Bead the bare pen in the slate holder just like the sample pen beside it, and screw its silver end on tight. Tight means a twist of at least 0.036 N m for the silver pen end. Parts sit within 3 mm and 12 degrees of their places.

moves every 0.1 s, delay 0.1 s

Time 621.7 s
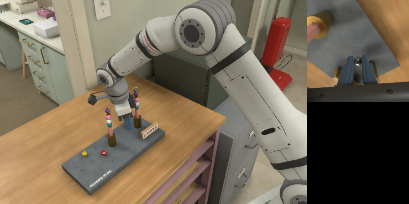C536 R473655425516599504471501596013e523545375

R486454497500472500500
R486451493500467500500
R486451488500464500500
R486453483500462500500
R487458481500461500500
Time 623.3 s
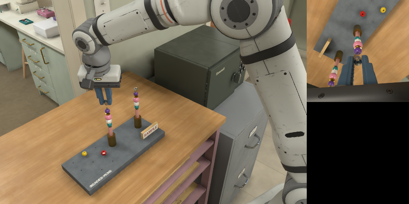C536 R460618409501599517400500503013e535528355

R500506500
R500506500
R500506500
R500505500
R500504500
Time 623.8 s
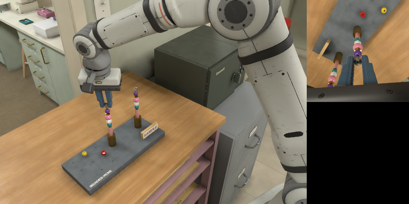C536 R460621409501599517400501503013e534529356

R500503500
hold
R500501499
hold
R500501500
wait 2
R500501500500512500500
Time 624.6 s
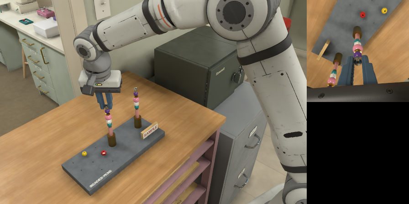C536 R460622409501599517400500503013e534529356

R500501500500526500500
R500501500500541500500
R500501500500552500500
R500501500500559500500
R500501500500561500500
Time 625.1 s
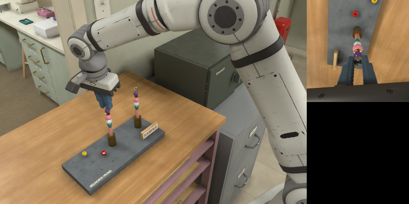C536 R460622409509599514415500553013e530531357

R501501500500560500500
R501501500500560500500
R500501499500560500500
R500501500500560500500
R500501500500560501500
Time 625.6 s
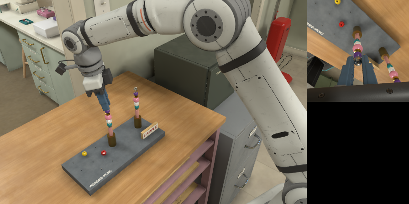C536 R460622409518598499505500600013e525537363

R501501500500560501500
R501501500499561500500
R500501499499561500500
R500501500500560500500
R500501500500559500500
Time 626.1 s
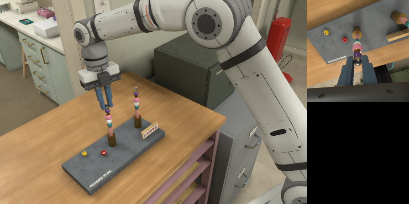C536 R460622409508598484590500544013e527537367

R500501500500560500500
R500501500500560500500
R500501500500560501500
R500501500500559501500
R500501500500560500500
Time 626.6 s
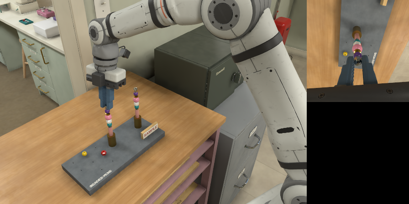C536 R460622409490598485582500443013e534532364

R500501500500560499500
R500501500500560500500
R500501500500557500500
R500501500500548500500
R500501500500536500500
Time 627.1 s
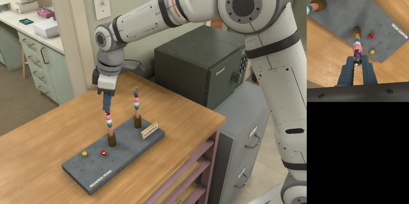C536 R460622409483598501492500400013e539527359

R500501500500520500500
hold
hold
hold
R500501500500488500510
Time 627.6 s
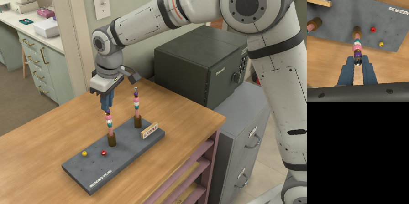C536 R460622409484598507459500409013e539526357

R500501500500474499508
R500501500500458498500
R500501500500447497500
R500500500500442497500
R500499500500441497500
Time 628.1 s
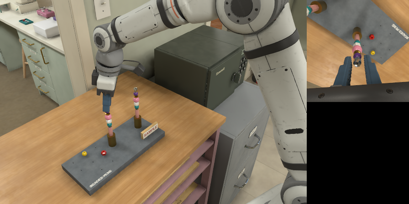C536 R460623409485599498510500401021e538528360

R500500500501441497500
R500500500502441498500
R500500500503441499500
R500499500503441499500
R501500500503441499500
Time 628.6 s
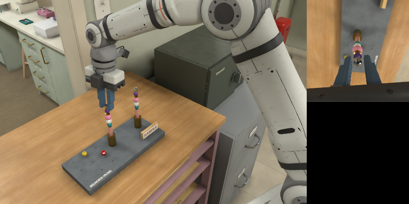C536 R460623409496599490591500459021e533532363

R500501499503441500500
R500500500503440501500
R500500500503441501500
R500500500502441501500
R500500500502441502500
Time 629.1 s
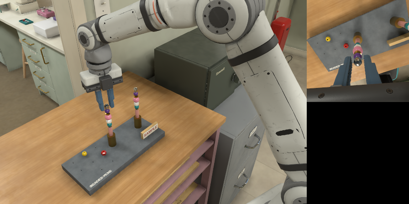C536 R460623409503600495581500559021e531533362

R500499500501441503500
R501499500501441503500
R500500500500441502500
R500501500500441501500
R500500500500441500500
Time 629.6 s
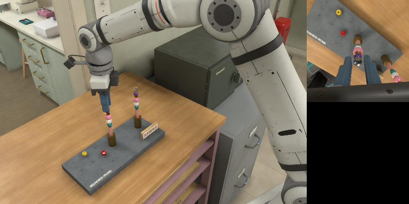C536 R460623409500600499489501599021e532531361

R500500500500441500500
R500499499500441500500
R500500499500441500500
R500500500500441500500
R500500500500441500500
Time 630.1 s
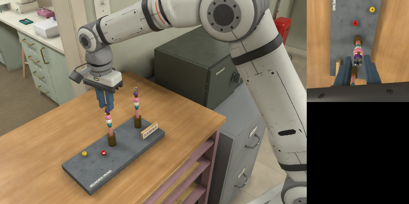C536 R460623409500600499408501540021e532531361

R500500500500441500500
R501500500500443500489
R501500500500452500500
R500500500500467500500
R500499500500493500500
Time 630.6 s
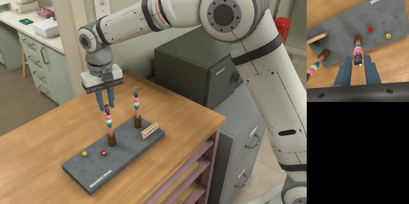C536 R460623409501600499416500445017e532532361

R500500500500519500500
R500500500500542501500
R500500500500556501500
R500500500500562500500
R500500500500563500500
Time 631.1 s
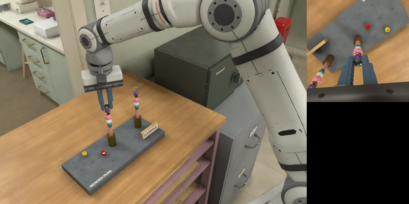C536 R460623409500600499402500481013e532531361

R500500500500563500500
R500500500500563500500
R500500500500563500500
R500500500500563500500
R500500500500563500500
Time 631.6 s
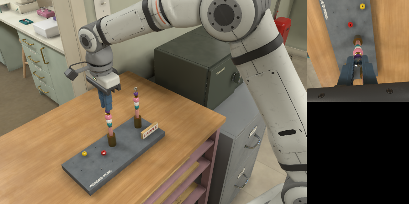C536 R460623409500600499440500580013e532531361

R500500500500563500500
R500500500500563500500
R500500499500563500500
R500500499500563500500
R500500500500563500500
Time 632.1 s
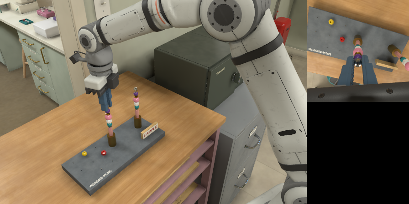C536 R460623409500600500546500589013e532531361

R501500500500563500500
R501500500500563500500
R500500500500563500500
R500500500500563500500
R500500500500563500500
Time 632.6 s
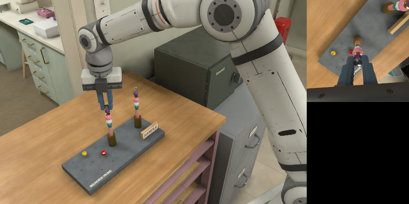C536 R460623409501600500600499498013e532531361

R500500500500563500500
R500500500500564500500
R500500500500564500500
R501500500500563500500
R501499500501561500500
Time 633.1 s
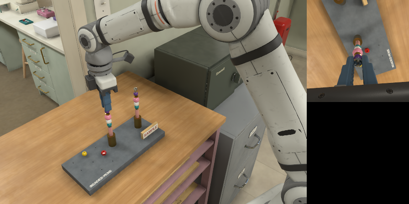C536 R460623409501600499541499409013e532532361

R500499499501551500500
R500500499500537500500
R500500500500520500500
R500500500500508500500
hold
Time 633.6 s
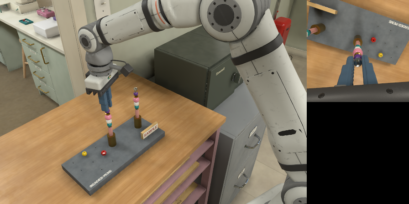C536 R460623409500600499465500406013e532531361

hold
R500499500500487500510
R500499500500472500508
R500500500500456500500
R500500500500445500500
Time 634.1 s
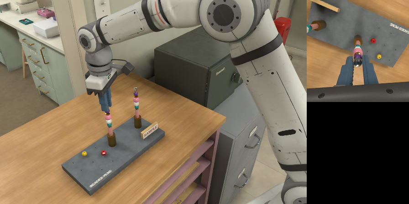C536 R460623409501600500481500402019e532532361

R500500500500439500500
R500500500500437500500
R500500500500436500500
R500499500499437500500
R500499500499437500500
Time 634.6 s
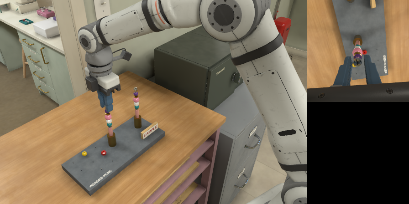C536 R460623409500600500576500435021e532531361

R500500500500437500500
R501500500500437500500
R500500499500437500500
R500500500500437500500
R500500500500437500500
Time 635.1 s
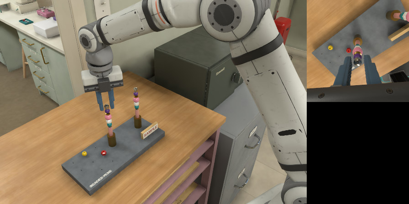C536 R460623409500600499592500540021e532531361

R500500500500437500500
R500499500500436500500
R500499500500436500500
R500500500500437500500
R501500500500437500500
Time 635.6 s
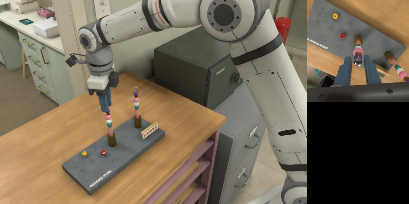C536 R460623409500600499503501600021e532531361

R501500500501437500500
R500500500501437500500
R500500499500437500500
R500500500500437500500
R500499500500437500500
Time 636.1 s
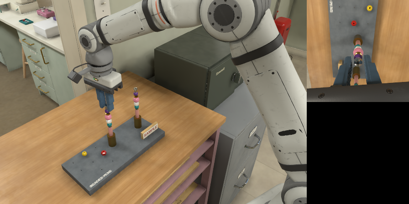C536 R460623409500600500412500547021e532531361

R500499500500437500500
R500500500500439500489
R500500500500449500500
R500500500500464500500
R500500500500492500500
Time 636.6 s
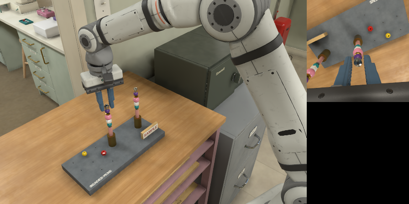C536 R460623409500600499416500446016e532531361

R500500500500518500500
R500500500500542500500
R500500500500556500500
R500500500500562500500
R500500500500563500500
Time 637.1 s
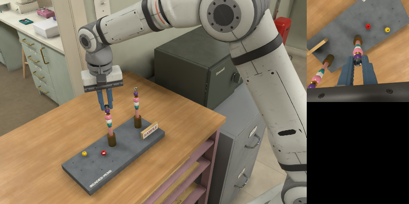C536 R460623409500600499402500480013e532532361

R500500499500563500500
R500500499500563500500
R500500500500563500500
R501500500500563500500
R501500500500563500500
